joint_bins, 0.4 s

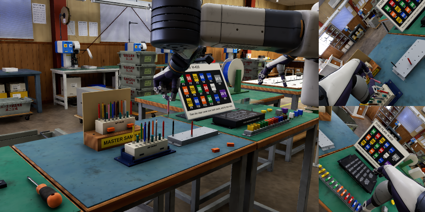R joints 10 138 -50 129 -36 3 155, 356 -471 209, 0 0 -100, 100 0 0, 96, tips 15 -12 123, 21 106 124, 4 106 125, -13 107 122, -28 104 102. L joints 95 52 -103 119 -128 55 -125, 545 142 182, 11 2 -99, -90 43 -9, 0, tips 18 -37 106, 19 -53 107, 7 -45 63, -10 -43 56, -22 -42 51. Torso joints 700. Base. Camera -24 963 372, 58 -79 -20, -80 -59 2

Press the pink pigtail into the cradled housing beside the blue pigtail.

128 128 128 128 128 128 128 255 128 128 128 128 128 128 128 128 128 128 128 128 128 128 128 133 169 127 113 166 105 62 0 128 128 128 128 128 128 128 128 128 128 128 128 128 128 128 128 128 128 128
